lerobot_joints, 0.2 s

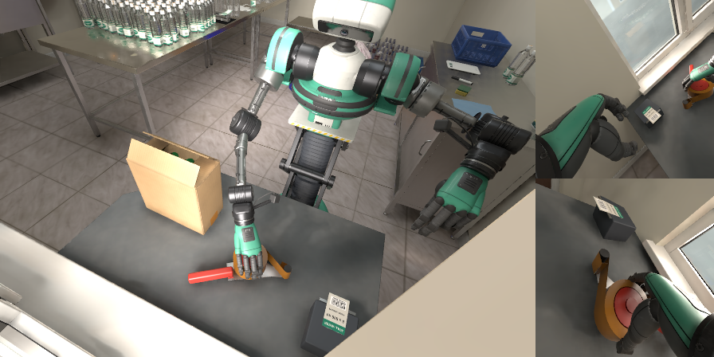R joints 49 10 -40 60 42 -56 -16, 622 -31 37, 1 0 -100, 76 66 1, 96, tips -3 -9 120, 22 109 122, 4 106 123, -14 102 120, -30 93 107. L joints 58 75 -32 106 83 -69 13, 519 330 353, 10 -12 -99, -96 24 -13, 47, tips 15 -16 125, 24 -77 125, 7 -77 125, -10 -40 66, -21 -39 60. Torso joints 293. Base. Camera 974 112 792, -66 -23 -72, -40 91 8
{"right_j1.pos": 48.9, "right_j2.pos": 9.6, "right_j3.pos": -40.4, "right_j4.pos": 60.0, "right_j5.pos": 41.9, "right_j6.pos": -55.9, "right_j7.pos": -15.6, "right_grip.pos": 100, "right_thumb_x.pos": -3.0, "right_thumb_y.pos": -9.2, "right_thumb_z.pos": 119.7, "right_index_x.pos": 22.1, "right_index_y.pos": 108.8, "right_index_z.pos": 121.6, "right_middle_x.pos": 3.6, "right_middle_y.pos": 106.2, "right_middle_z.pos": 122.6, "right_ring_x.pos": -13.8, "right_ring_y.pos": 102.0, "right_ring_z.pos": 120.0, "right_little_x.pos": -29.8, "right_little_y.pos": 93.0, "right_little_z.pos": 107.3, "left_j1.pos": 58.0, "left_j2.pos": 75.1, "left_j3.pos": -32.4, "left_j4.pos": 106.3, "left_j5.pos": 82.8, "left_j6.pos": -69.0, "left_j7.pos": 13.4, "left_grip.pos": 49, "left_thumb_x.pos": 15.0, "left_thumb_y.pos": -15.7, "left_thumb_z.pos": 124.6, "left_index_x.pos": 23.5, "left_index_y.pos": -77.5, "left_index_z.pos": 125.2, "left_middle_x.pos": 6.6, "left_middle_y.pos": -77.5, "left_middle_z.pos": 125.2, "left_ring_x.pos": -9.9, "left_ring_y.pos": -40.2, "left_ring_z.pos": 66.2, "left_little_x.pos": -21.5, "left_little_y.pos": -39.3, "left_little_z.pos": 59.6, "t1.pos": 292.6, "forward.pos": 0.0, "left.pos": 0.0, "turn_left.pos": 0.0}

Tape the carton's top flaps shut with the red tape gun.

{"right_j1.pos": 49.2, "right_j2.pos": 9.3, "right_j3.pos": -40.5, "right_j4.pos": 59.1, "right_j5.pos": 41.9, "right_j6.pos": -56.1, "right_j7.pos": -15.8, "right_grip.pos": 92, "right_thumb_x.pos": -2.3, "right_thumb_y.pos": 25.4, "right_thumb_z.pos": 123.5, "right_index_x.pos": 21.1, "right_index_y.pos": 99.4, "right_index_z.pos": 124.6, "right_middle_x.pos": 3.0, "right_middle_y.pos": 93.2, "right_middle_z.pos": 123.5, "right_ring_x.pos": -12.4, "right_ring_y.pos": 87.7, "right_ring_z.pos": 121.5, "right_little_x.pos": -26.3, "right_little_y.pos": 80.1, "right_little_z.pos": 110.3, "left_j1.pos": 58.0, "left_j2.pos": 75.0, "left_j3.pos": -32.4, "left_j4.pos": 106.2, "left_j5.pos": 82.8, "left_j6.pos": -69.1, "left_j7.pos": 13.4, "left_grip.pos": 49, "left_thumb_x.pos": 15.1, "left_thumb_y.pos": -15.6, "left_thumb_z.pos": 124.6, "left_index_x.pos": 23.5, "left_index_y.pos": -77.2, "left_index_z.pos": 125.1, "left_middle_x.pos": 6.6, "left_middle_y.pos": -77.4, "left_middle_z.pos": 125.2, "left_ring_x.pos": -9.9, "left_ring_y.pos": -40.2, "left_ring_z.pos": 66.3, "left_little_x.pos": -21.0, "left_little_y.pos": -39.3, "left_little_z.pos": 59.6, "t1.pos": 292.5, "forward.pos": 0.1, "left.pos": 0.1, "turn_left.pos": 0.0}
